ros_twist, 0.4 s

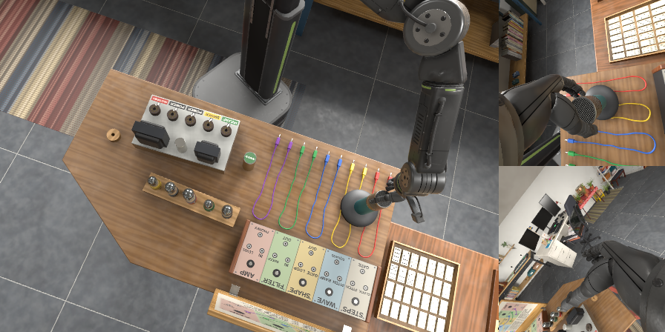R 563 -188 1291, 15 96 -25, 91 -23 -35, 81, tips 13 -10 103, 18 89 104, 3 90 105, -11 90 102, -24 88 86. L 194 733 975, 42 -21 -88, 79 -39 47, 56, tips 11 -3 104, 20 -72 105, 5 -72 105, -9 -34 55, -18 -33 50. Base. Camera 599 571 1821, -23 -16 -96, -75 66 7

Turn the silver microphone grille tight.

right_twist: {linear: {x: 0.000, y: 0.001, z: 0.000}, angular: {x: 0.00, y: 0.00, z: 0.00}}
right_gripper: {position: 0.081}
right_thumb: {thumb_x: 0.000, thumb_y: 0.000, thumb_z: 0.000}
right_index: {index_x: 0.000, index_y: 0.000, index_z: 0.000}
right_middle: {middle_x: 0.000, middle_y: 0.000, middle_z: 0.000}
right_ring: {ring_x: 0.000, ring_y: 0.000, ring_z: 0.000}
right_little: {little_x: 0.000, little_y: 0.000, little_z: 0.000}
left_twist: {linear: {x: -0.002, y: -0.001, z: -0.002}, angular: {x: 0.00, y: 0.02, z: 0.64}}
left_gripper: {position: 0.049}
left_thumb: {thumb_x: 0.001, thumb_y: -0.005, thumb_z: 0.001}
left_index: {index_x: 0.000, index_y: 0.012, index_z: 0.000}
left_middle: {middle_x: 0.000, middle_y: 0.012, middle_z: 0.000}
left_ring: {ring_x: 0.000, ring_y: 0.000, ring_z: 0.000}
left_little: {little_x: 0.000, little_y: 0.000, little_z: 0.000}
cmd_vel: {linear: {x: 0.000, y: 0.000}, angular: {z: 0.000}}
